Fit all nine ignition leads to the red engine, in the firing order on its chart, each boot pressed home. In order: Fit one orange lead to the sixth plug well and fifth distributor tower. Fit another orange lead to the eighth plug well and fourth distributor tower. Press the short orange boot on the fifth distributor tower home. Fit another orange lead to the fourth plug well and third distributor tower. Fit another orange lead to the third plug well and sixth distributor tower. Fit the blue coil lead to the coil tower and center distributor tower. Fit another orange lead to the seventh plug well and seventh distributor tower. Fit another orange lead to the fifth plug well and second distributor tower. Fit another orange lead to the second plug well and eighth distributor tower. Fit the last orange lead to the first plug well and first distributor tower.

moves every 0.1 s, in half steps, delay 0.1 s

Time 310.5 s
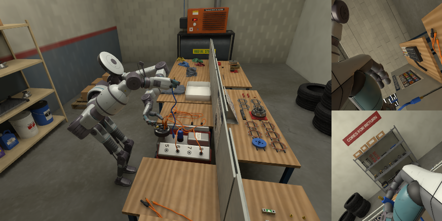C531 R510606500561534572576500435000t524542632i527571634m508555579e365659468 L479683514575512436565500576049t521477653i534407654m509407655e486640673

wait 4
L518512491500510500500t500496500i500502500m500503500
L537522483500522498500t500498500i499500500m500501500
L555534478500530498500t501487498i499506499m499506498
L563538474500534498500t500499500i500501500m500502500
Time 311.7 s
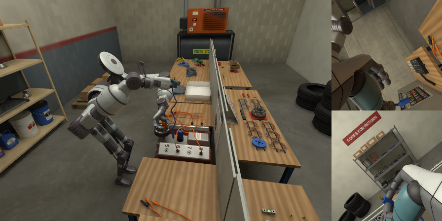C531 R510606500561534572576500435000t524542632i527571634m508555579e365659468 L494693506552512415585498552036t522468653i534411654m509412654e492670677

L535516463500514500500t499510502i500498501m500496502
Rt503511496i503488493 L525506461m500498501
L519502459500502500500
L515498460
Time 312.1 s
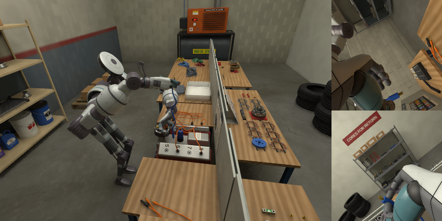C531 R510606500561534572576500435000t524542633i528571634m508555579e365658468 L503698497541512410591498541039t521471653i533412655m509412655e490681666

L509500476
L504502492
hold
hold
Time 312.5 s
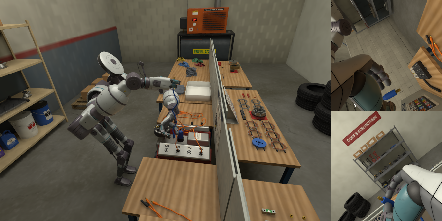C531 R510606500561534572576500435000t524542633i530570634m508555579e365659468 L505698492541512410591498541040t521472653i533412655m509412655e489682662

hold
hold
L498500500
L498498500
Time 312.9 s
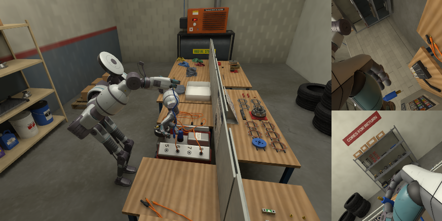C531 R510606500561534572576500435000t524542633i530570634m508555579e365659468 L504698492541512410591498541040t521472653i533412655m509412655e489682663

hold
hold
hold
hold
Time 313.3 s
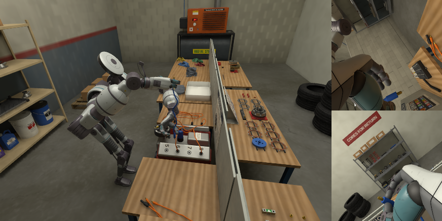C531 R510606500561534572576500435000t524542633i530570634m508555579e365659468 L504697493541512410591498541040t521472653i533412655m509412655e489682663

L509500484498500498500t500495500i500504500m500504500
L517498473496500498500t500494500i500506500m500505500
Rt504512495 L513500478t500494500i500506500m500505500
Lt500495500i500506500m500505500
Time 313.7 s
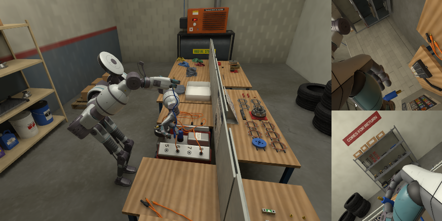C531 R510606500561534572576500435000t524542633i530570634m508555579e365659468 L506697489541510409591498541031t521468653i533416655m509416655e488684658

Lt500496500i500506500m500505500
Lt500495500i500506500m500505500
Lt500495500i500506500m500505500
Lt500495500i500506500m500505500
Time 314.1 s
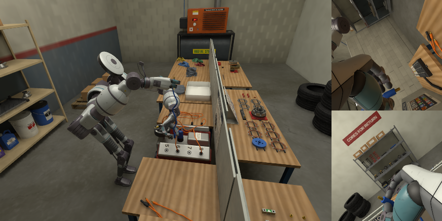C531 R510606500561534572576500435000t525542633i530570634m508555579e365659468 L507697489541510409591498541019t522462654i533423655m509422655e488684659

Lt500495500i500506500m500505500
Lt500495500i500507500m500505500
Lt500495500i500507500m500506500
Lt500500499i500501499m500506500
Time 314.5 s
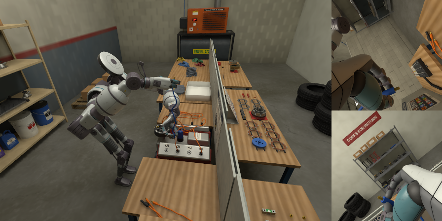C531 R510606500561534572576500435000t525542633i530570634m508555579e365659468 L507697489541510409591498541009t521458654i534429656m509428655e488684659

Lm500506500
Lt501494498i499506498m500501499
Lt501488497i499509498m500502497
Lt501483496i498511498m499504497
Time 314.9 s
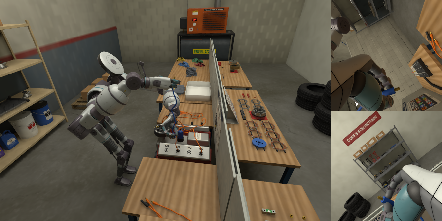C531 R510606500561534572576500435000t525542633i530570634m508555579e365659468 L506697489541510409591498541002t522455653i534433655m509433654e488684659

Lt501485495i498508497m499505497
Lt501489496i498507497
Lt502490497i498508497m500503499
Lt502490497i499507498
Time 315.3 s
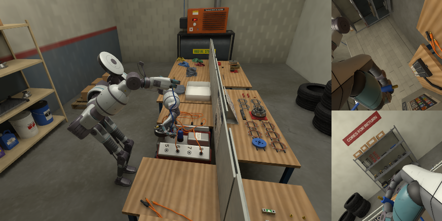C531 R510606500561534572576500435000t525542633i530570634m508555579e365659468 L506697489541510409591498541000t521448651i533437654m508436652e488684659

hold
Lt502489496
Li498508497m500503499
Lt501494498i499504498m500502499
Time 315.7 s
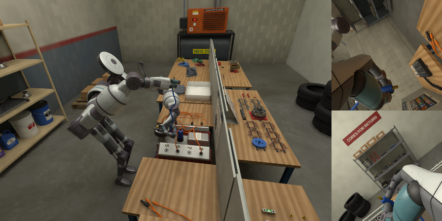C531 R510606500561534572576500435000t525542633i530570634m508555579e365659468 L507697489541510409591498541000t521448651i534437655m508436652e488684659

Lt500501500i499500500m500500499
Li500499500m500499500
Lt500501500i500499500
Li500499500m500498500
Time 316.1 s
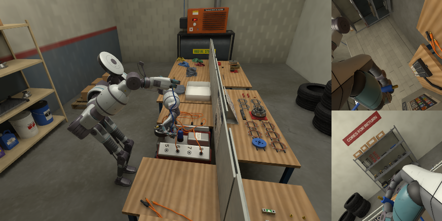C531 R510606500561534572576500435000t525542633i530570634m508555579e365659468 L507697489541510409591498541000t521450652i534435655m509435652e488684659

Lt500501500i500499500m500498500
Lt500505500i500494500m500495500
Lt500512501i500487500m500490502
Lt500515501i500485500m500487502
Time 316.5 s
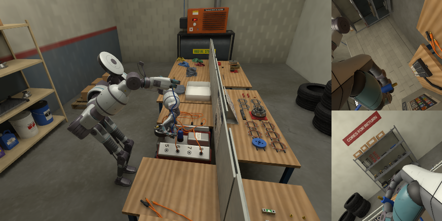C531 R510606500561534572576500435000t525542633i530570634m508555579e365659468 L506697489541510409591498541000t521453652i534432654m509432652e488684659

Lt500515501i500486500m500486501
Lt500514501i500488500m500487501
Lt500508500
Lt500504500
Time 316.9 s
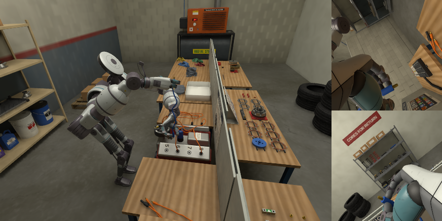C531 R510606500561534572576500435000t525542633i530570634m508555579e365659468 L506697489541510409591498541036t521471653i534414655m509415654e488684659

hold
Rt504512495
hold
L494498512
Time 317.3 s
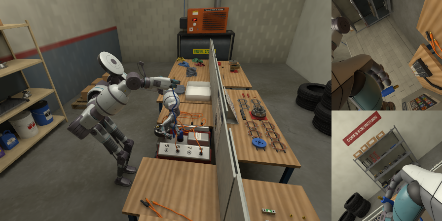C531 R510606500561534572576500435000t526542633i530570634m508555579e365659468 L507697489541510409591498541040t521473653i534412655m509412655e488684659

L483494535
L462484551500492500500t500503500i500496500m500496500
L438470548500480502500t500505500i500495500m500494500
L419460535500472502500
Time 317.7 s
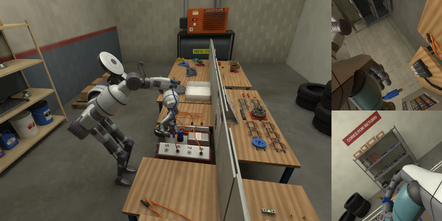C531 R510606500561534572576500435000t526542633i530570634m508555579e365659468 L501695496545510411589498545043t521474653i534410655m509410655e491677669

L415456523502468502500
L417458515502468502500
L420460511502468502500
L430466512502470502500
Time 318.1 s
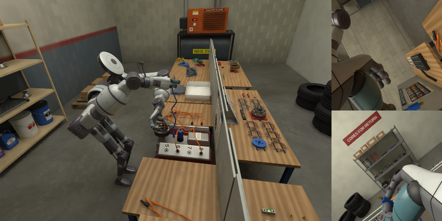C531 R509606500561534572576500435000t526542633i530570634m508555579e365659468 L484686501564511424577499564050t521477653i534407655m509406655e488649667

L446468512500474502500e463400465
L464480509500482502500e473434475
Le486472486
L498500500
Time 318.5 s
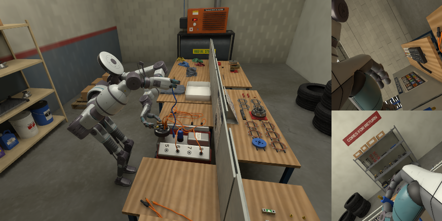C531 R509606500561534572576500435000t526542633i530570634m508555579e365658468 L474680504575512435565500576050t521478653i534407655m509406655e482635662

hold
hold
hold
hold
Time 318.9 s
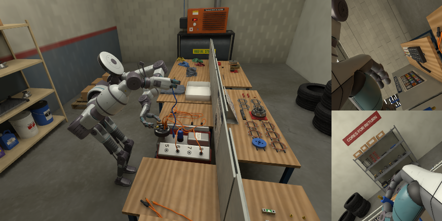C531 R510606500561534572576500435000t526542633i530570634m508555579e365658468 L475680504575512435565500576050t521478653i534407655m509406655e482635662

L498498500
hold
hold
hold
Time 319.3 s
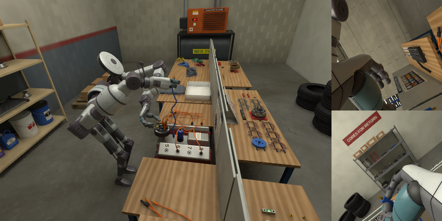C531 R510606500561534572576500435000t526542633i530570634m508555579e365658468 L474680504575512435565500576050t521478653i534407655m509406655e482634662

hold
hold
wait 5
L520512501500510500500t501498500i500502500m500502500
L542524501500520500500t501495500i500505500m500505500
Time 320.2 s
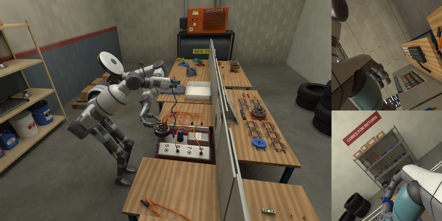C531 R510606500561534572576500435000t526542633i530570634m508555579e365658468 L474680504575512435566500575050t521477653i534407655m509406655e483636663

L566536504500528500500i500502500m500502499
L574540504500534500500t500500501m500501500
L578546503500536500500t500499500i500502500m500502500
L576544501500534500500t500496500i500504500m500503500
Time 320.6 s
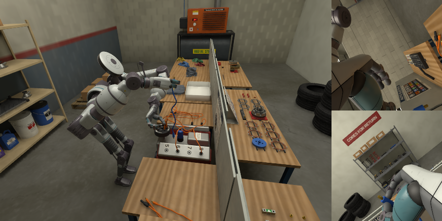C531 R510606500561534572576500435000t526542633i530570634m508555579e365658468 L487687504560512421580500560044t521474653i534409655m509409654e491660673

L568538492500530500500t500499500i500501500m500501500
L557530484500524500500t500497500i500501500m500502500
L541520473500514500500t500501500i500499500m501500500
L529510465500506500500
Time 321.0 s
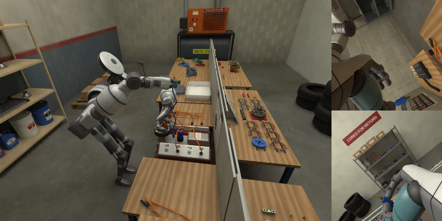C531 R510606500561534572576500435000t526542633i530570634m508555579e365658468 L500695501543513410590500543039t522472653i534412655m509412654e491679671

L521502461m500499500
L515500462
L509500478
L504500492
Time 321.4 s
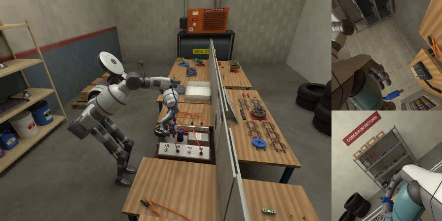C531 R510606500561534572576500435000t526542633i530570634m508555579e365658468 L504696494541513410591500541041t522472653i534412655m509411654e490681664

hold
hold
L502502496494500496500t500499500i500502500m500502500
L504504492490500494500t500495500i500505500m500505500
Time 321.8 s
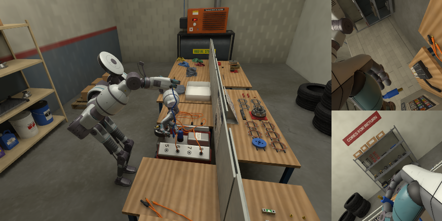C531 R510606500561534572576500435000t526542633i530570634m508555579e365658468 L504696493541512410591500542041t522472653i534412655m509411654e489683663

L504506494
Lt500496500i500505500m500505500
Lt500496500i500505500m500505500
Li500505500m500505500
